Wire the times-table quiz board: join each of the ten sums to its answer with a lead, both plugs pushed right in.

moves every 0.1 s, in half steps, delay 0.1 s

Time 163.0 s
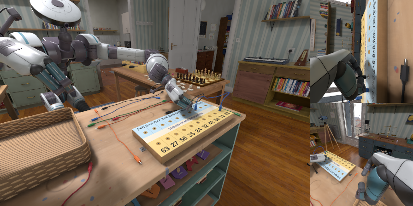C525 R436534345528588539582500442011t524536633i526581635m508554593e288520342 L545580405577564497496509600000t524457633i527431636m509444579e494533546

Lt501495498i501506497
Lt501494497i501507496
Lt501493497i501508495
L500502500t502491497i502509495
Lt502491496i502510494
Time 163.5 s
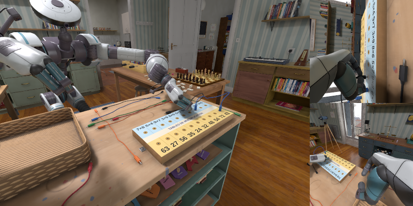C525 R436534345528588539582500442011t524536633i526581635m508554593e288520342 L545580405577564497496509600000t524457633i527431636m509444579e494533546

Lt502490496i502511494
hold
hold
hold
hold
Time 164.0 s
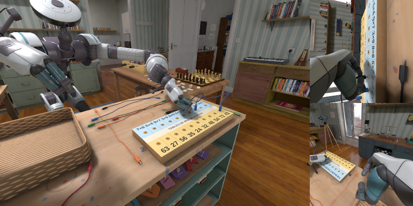C525 R436534345528588539582500442011t524536633i526581635m508554593e288520342 L545580405577564497496509600000t524457633i527431636m509444579e494533546

hold
L500506500t502488495i503512493
L503512501t502486493i503514491
L503516501i503515491
L503520501i501516490
L502520499
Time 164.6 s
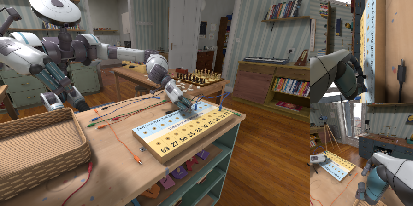C525 R435534345528588539582500442011t524536633i526581635m508554593e288520342 L545581405577564497496509600000t523456633i528431637m509444579e494534546

L503520501
L503524501e499506498
L503528501e499504498
L503528501
L503526501
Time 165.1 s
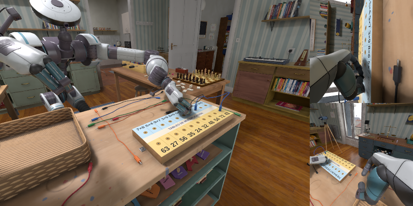C525 R435534345528588539582500442011t524536633i526581635m508554593e288520342 L545584405577564497496509600000t522456632i530431637m509444579e494535545

L503520501t506486494
hold
hold
hold
hold
hold
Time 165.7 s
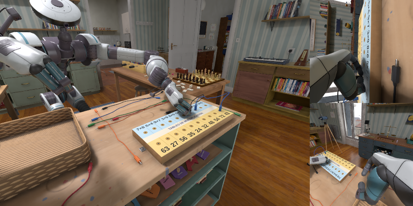C525 R435534345528588539582500442011t524536633i526581635m508554593e288520342 L545584405577564497496509599000t523456633i530431636m509444579e493535545

L503510501t504488494i500514491
L503500501t502495498i500506497
L505488502t499500500i499500500
L508476503t499501500i499499500
L513464503i499498500
L513462503t499502500i500498500
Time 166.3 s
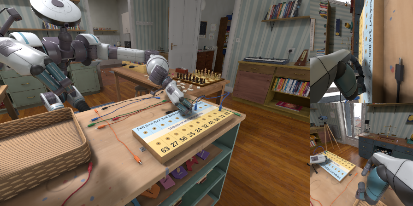C525 R436535345528588539582500442011t524536633i526581635m508554593e288520342 L546581406577564497496509600000t524458633i531430636m509444579e494533546

L510474502t499503500i499497500
Lt499506500i499494499m500501503
Lt500503500i497494499m500501507
Lt501500500m500500507
Li498499500m500500508
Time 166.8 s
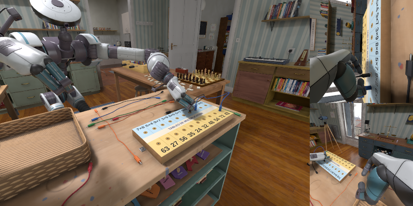C525 R436535345528588539582500442011t524536633i526581635m508554593e288520342 L548578406577564497496509600007t523462633i528423635m509445584e494532546

Lt501495500i499505500m500500509
Lt500494500m500501507
Lt500495500i500505500
Lt500496500i501505500
Lt500497500i501505500
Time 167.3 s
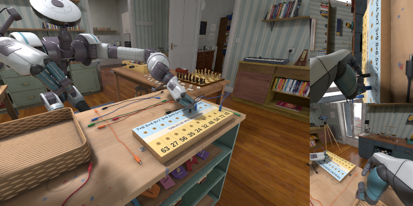C525 R436534345528588539582500442011t524536633i526581635m508554593e288520342 L548577406577564497496509600000t524455634i527429636m509446593e494532546

Lt500497500i500505500
Lt500499499i500502499
Lt501493496i501508496m500500497
Lt502488494i503512493m500501496
Lt502486493i503514492
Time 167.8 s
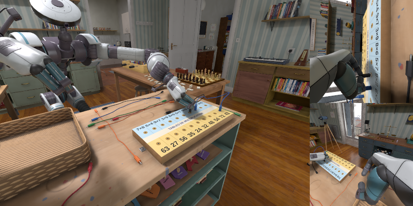C525 R436534345528588539582500442011t524536633i526581635m508554593e288520342 L548577406577564497496509600000t524454633i528432636m509446591e494532546

Lm500500496
L500504500t502485492i501514492m500500496
L498506501m500500496
L498508501m500500496
L500512500m500500496
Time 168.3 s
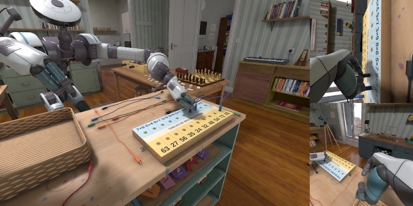C525 R436534345528588539582500442011t524536633i526581635m508554593e288520342 L548577406577564497496509600000t523453633i529432636m509446585e494532546

L500518500
L500526500m500500496
L501530502
L502532504e500506500
L504530503m500498499
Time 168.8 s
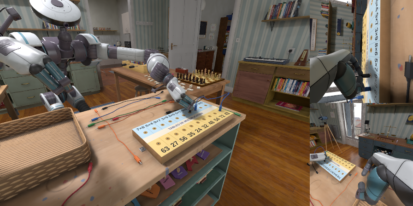C525 R435534345528588539582500442011t524536633i526581635m508554593e288520342 L547578405577564497496510599000t522453633i529432635m509446580e494533546

hold
hold
L504522503
hold
hold
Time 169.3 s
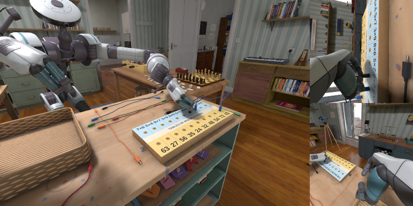C525 R435534345528588539582500442011t524536633i526581635m508554593e288521342 L547579405577564497496510599000t522453633i529432635m509444579e494533546

hold
L503516501
L503510501t504492495i501508495m500501503
L502506499t503503500i499497499m500502508
L500502500t502511502i498488500m500500510
